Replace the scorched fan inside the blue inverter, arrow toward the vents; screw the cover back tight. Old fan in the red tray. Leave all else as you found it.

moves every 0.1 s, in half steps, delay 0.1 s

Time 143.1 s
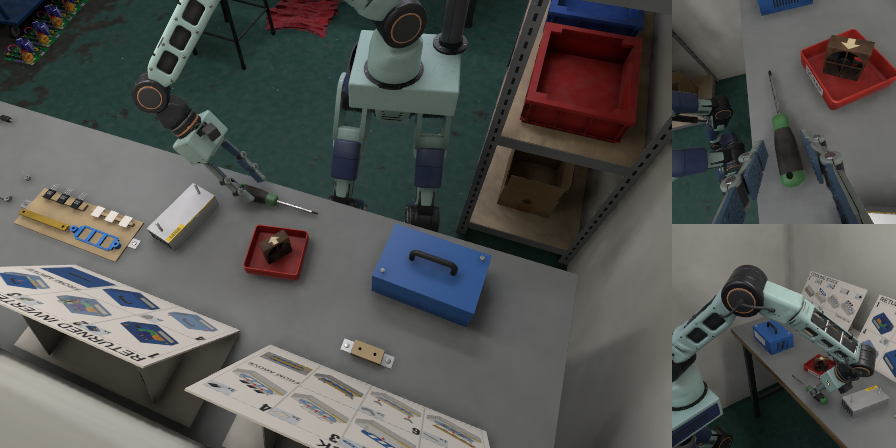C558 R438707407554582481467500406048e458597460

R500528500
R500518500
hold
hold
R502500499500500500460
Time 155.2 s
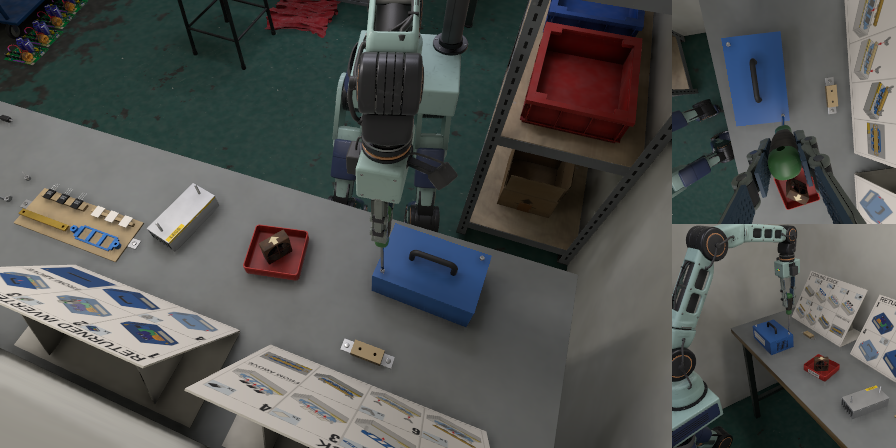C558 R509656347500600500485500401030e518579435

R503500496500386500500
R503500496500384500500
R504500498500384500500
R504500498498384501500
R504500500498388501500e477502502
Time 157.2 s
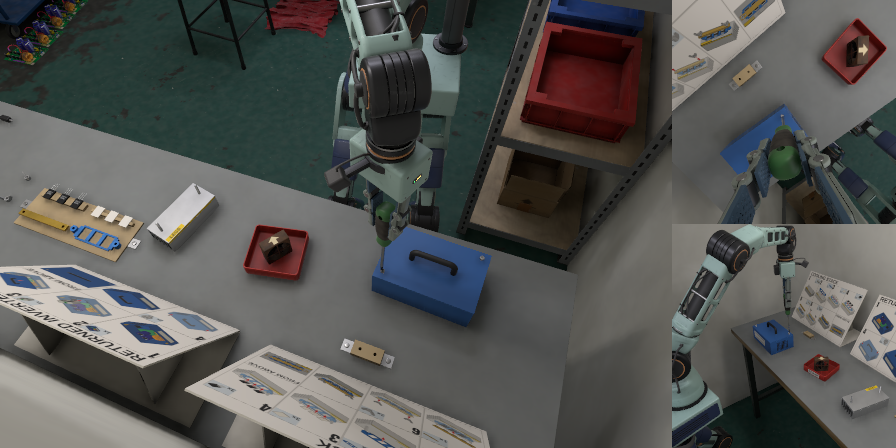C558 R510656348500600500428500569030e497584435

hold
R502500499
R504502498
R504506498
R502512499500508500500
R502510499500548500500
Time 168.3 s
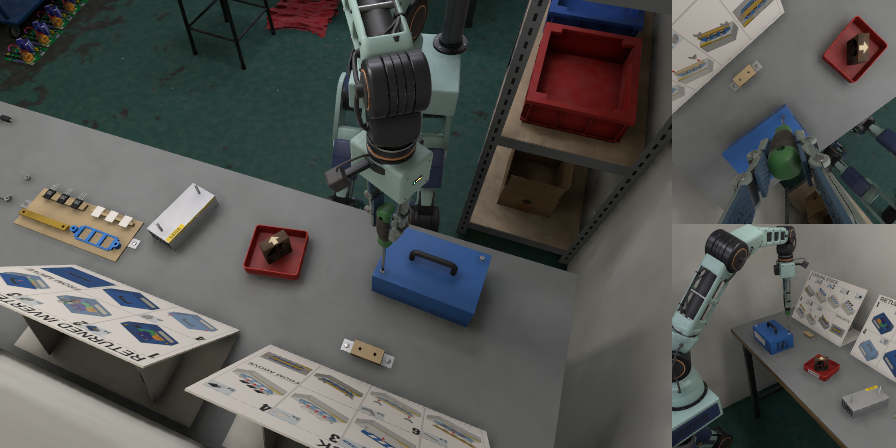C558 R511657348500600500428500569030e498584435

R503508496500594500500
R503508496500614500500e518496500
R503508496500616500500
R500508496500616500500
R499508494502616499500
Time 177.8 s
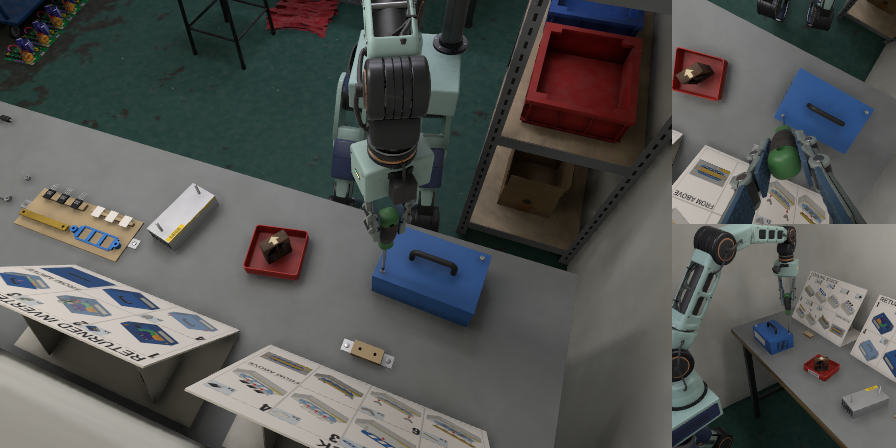C558 R511657346500600500590500544030e510581434

R501500502500386500500
R502500504498386501500
R502500504498384501500
R499500503501386502500
R497500504501384502500
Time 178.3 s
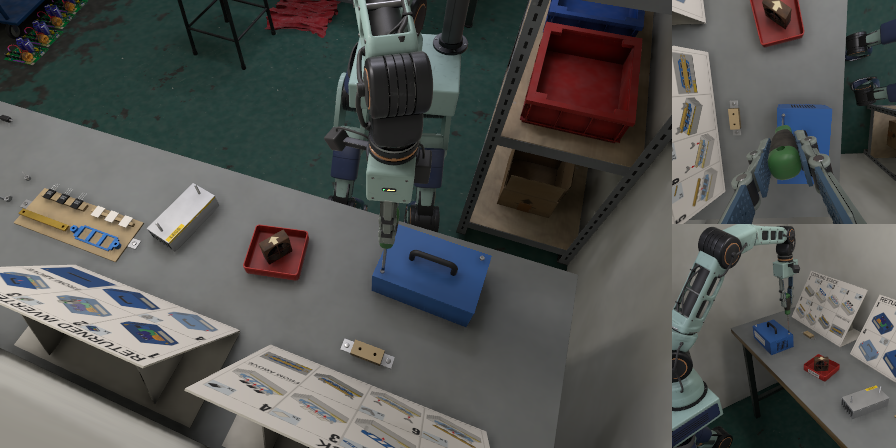C558 R511657347500600500503500600030e504582435

R499500503500386500500
R497500504499394498500
R498508501500434500500
R500514500500484500500
R502510499500546500500
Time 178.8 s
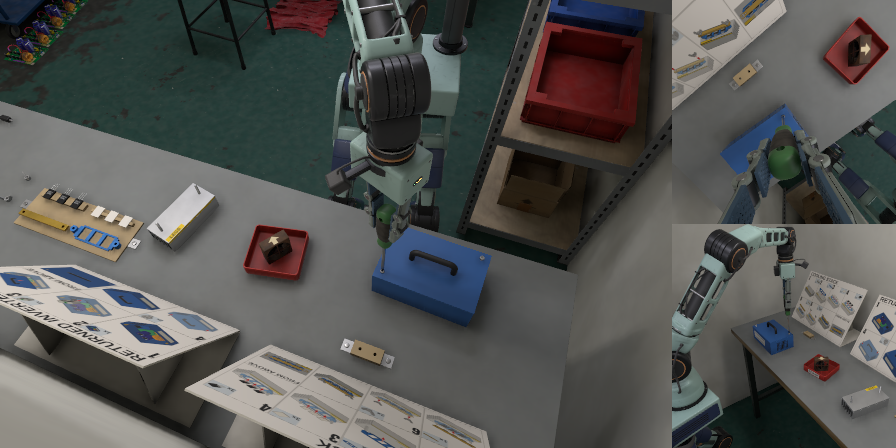C558 R511658348500600500428500569030e499584435

R502508499500594500500e512494503
R503508496500614500500
R502508495500616500500
R502508495502616499500
R500508496502620499500
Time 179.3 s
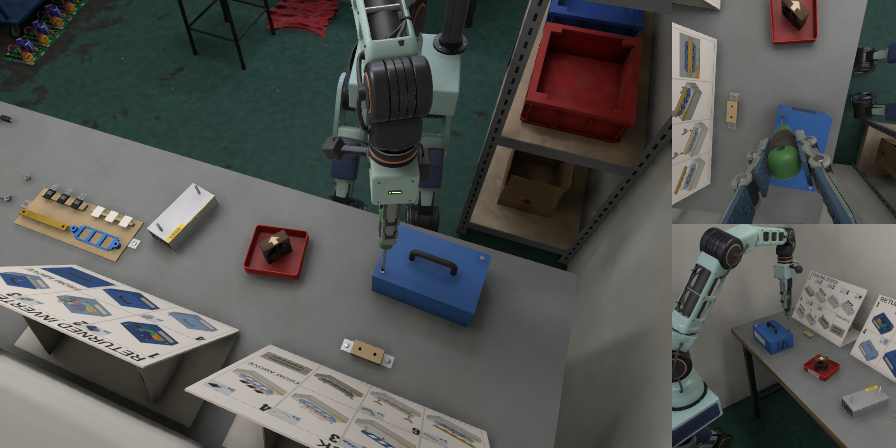C558 R511658347500600500509500600030e503582435

R500506496500618500500
R498506496500616500500
R498506496500616500500
R496506497502620499500
R497506499502618499500
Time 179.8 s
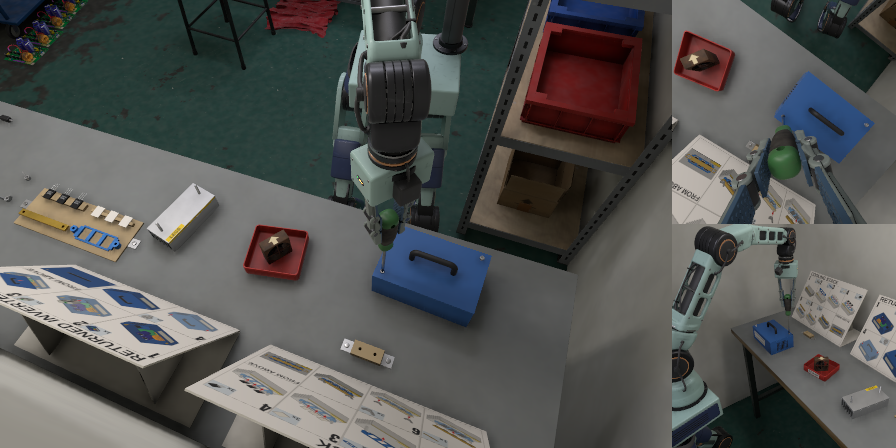C558 R511658346500600500593500537030e509581434

R497506499500618500500
R497506499500618500500
R497506499502618499500
R498506501501620497500
R499506503500618500500
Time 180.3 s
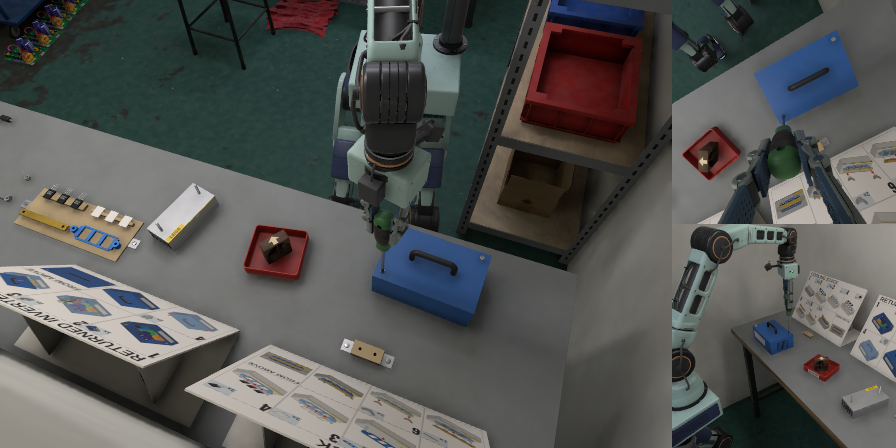C558 R510658346500600500575500433030e514581434

R499506503500616500500
R499506503501616497500e509498500
R499508503501620497500
R501508502502618499500
R504506503500616500500
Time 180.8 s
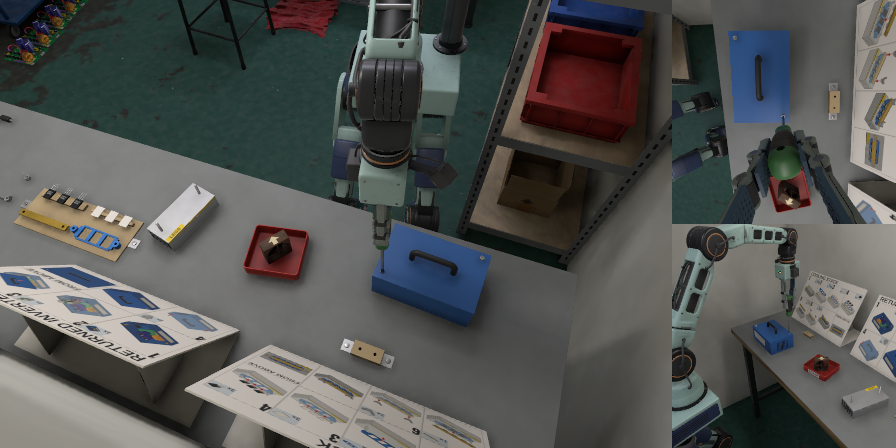C558 R509658347500600500474500404030e518580434

R502506504500608500500
R501506502500570500500
R499506498500526500500
hold
R499506498500502500500
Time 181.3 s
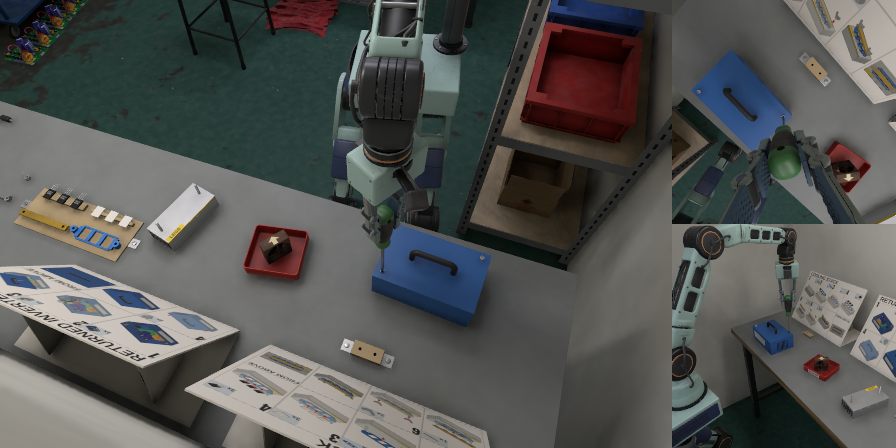C558 R509658348500600500422500437030e522579435

hold
R500498500500496500500
R500490500500482500500
R501488497498444501500
R500492496498406501500
R498500496500392500500
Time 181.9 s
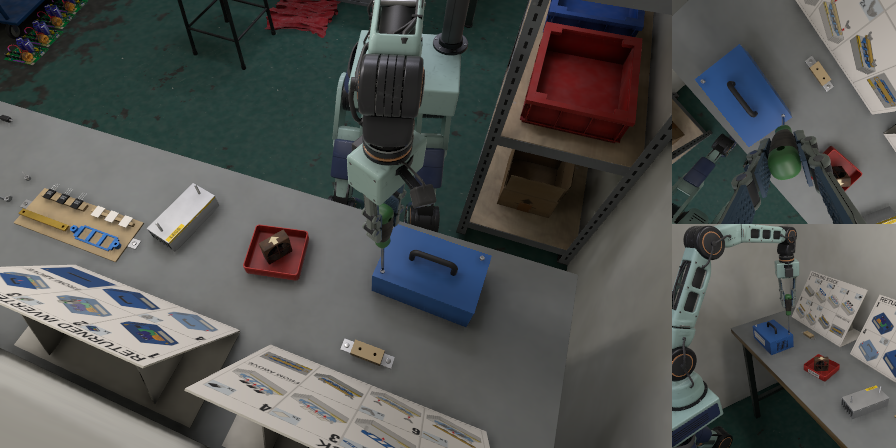C558 R509657348500600500437500422030e521579435

R500502496500386500500
R501500497500384500500
R503498496500384500500
R501498497498388501500
R504500498498386501500
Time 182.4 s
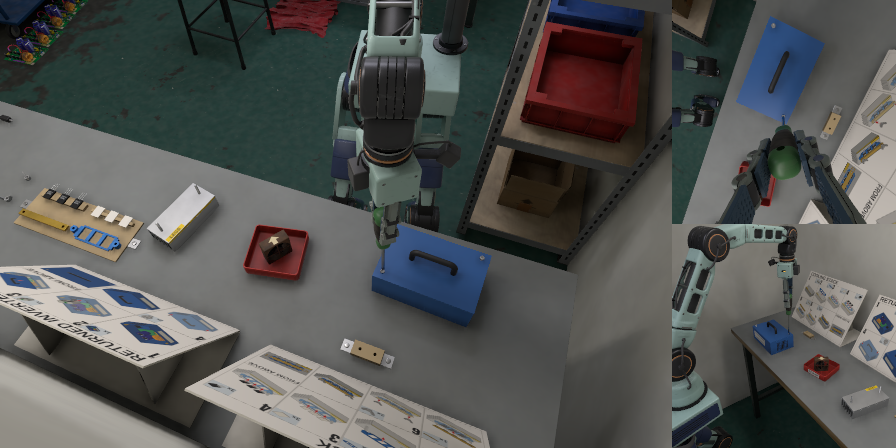C558 R510657347500600500538500407030e516580434

R504500500500386500500
R504500498500386500500e477504498
R502500499500386500500
R503500501498384501500
R504500503498384501500
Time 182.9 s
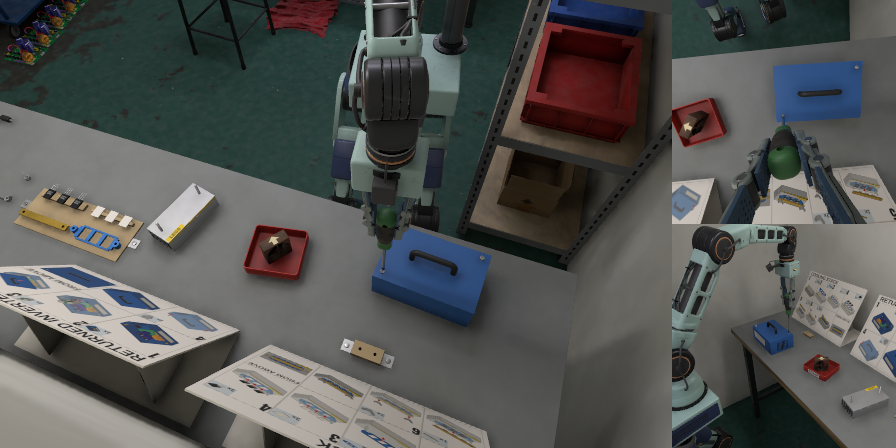C558 R510657346500600500600500490030e511581434

R504500503500386500500
R503500501500386500500
R501500502500386500500
R500500504498386501500
R500500504498388501500
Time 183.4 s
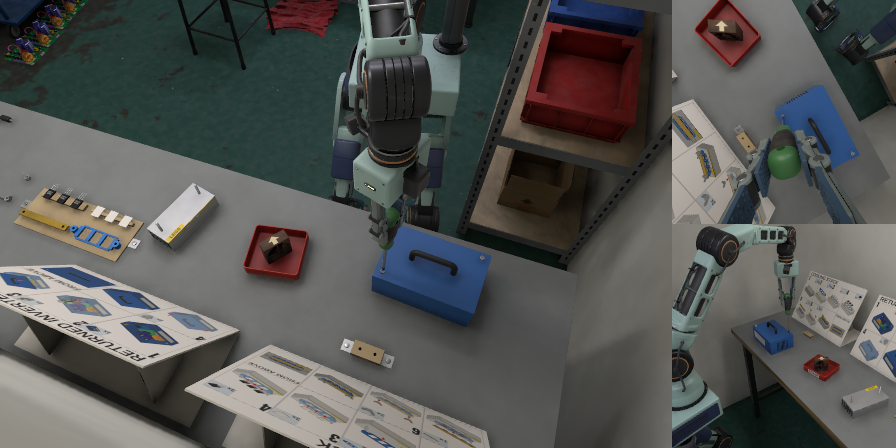C558 R511657347500600500554499584030e507581434

R502500504501388502500e474506501
R499500503501384502500
R496500502500386500500
R499500503499394498500
R501508502499434498500
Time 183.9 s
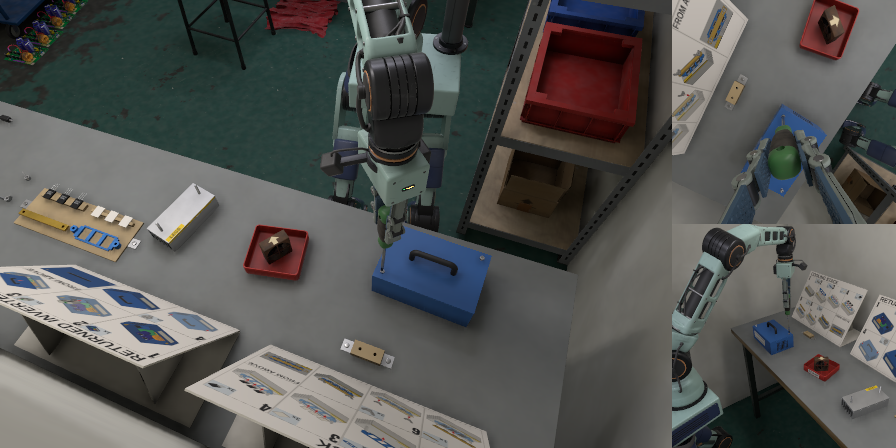C558 R511657348500600500451500587030e500583435

R500514500500486500500
R502512499500544500500
R503510496500592500500
R503510496500614500500
R502510495502618499500
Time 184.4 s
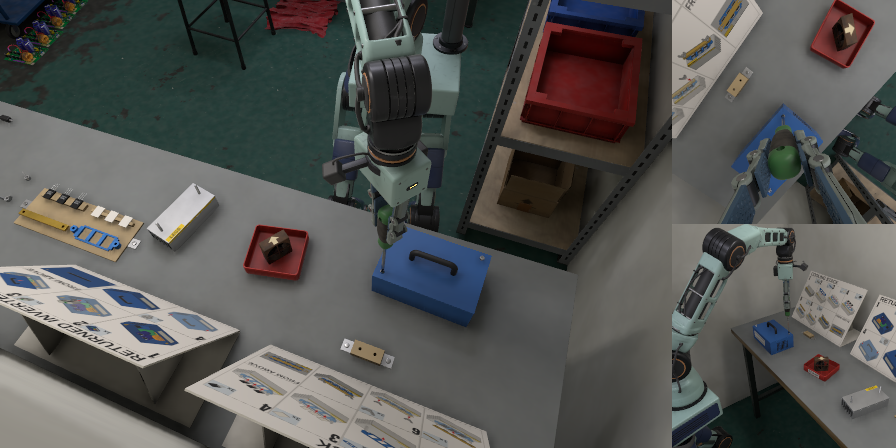C558 R511658348500600500456500590030e501582435

R500510496502618499500
R500510496500616500500
R498510496500618500500
R498510496502618499500
R498510496502618499500
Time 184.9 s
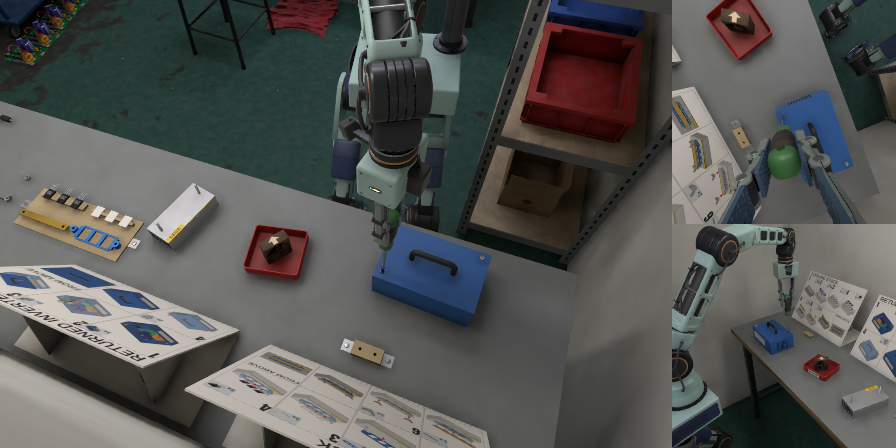C558 R511658347500600500560500580030e507581434

R499510498502618499500
R497510499502618499500
R497510499502618499500
R497510499502618499500e511500499
R498510501502618499500e511500499
